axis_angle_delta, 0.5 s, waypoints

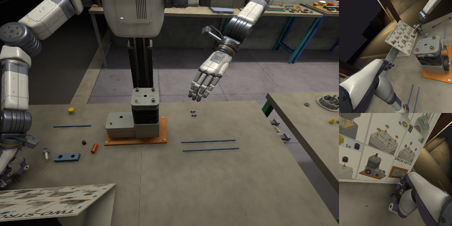R 715 -428 16, 6 -4 -100, 83 -55 7, 10, tips 17 29 107, 17 65 108, 6 43 74, -10 40 66, -21 38 59. L 547 252 273, 12 -12 -98, -69 70 -17, 96, tips 15 19 119, 21 -112 121, 4 -112 122, -12 -113 118, -28 -111 98. Base. Camera 993 80 626, -69 10 -72, 9 99 5

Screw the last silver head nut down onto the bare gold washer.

right position: 0.2 -0.3 -2.0; gripper: 0.9; thumb: 0.0 0.0 0.0; index: -0.1 0.0 0.0; middle: 0.0 0.0 0.0; ring: 0.0 0.0 0.0; little: 0.1 0.0 0.0
left position: 0.0 0.0 -0.1; thumb: 0.0 0.0 0.0; ring: 0.0 0.0 0.0; little: 0.0 0.0 0.0
base: 0.0 0.0 0.0
